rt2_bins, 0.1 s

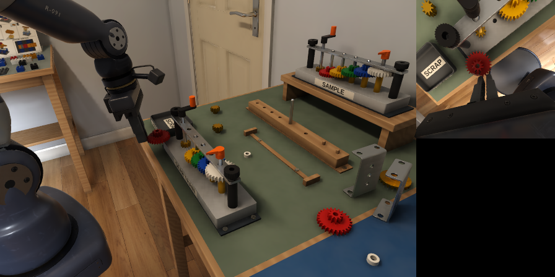R 344 4 876, 10 -10 -99, -70 -72 0, 7. Base. Camera 17 -516 1215, 62 59 -52, 66 -75 -6

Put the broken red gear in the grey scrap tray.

0 140 142 128 128 128 143 254 128 128 128
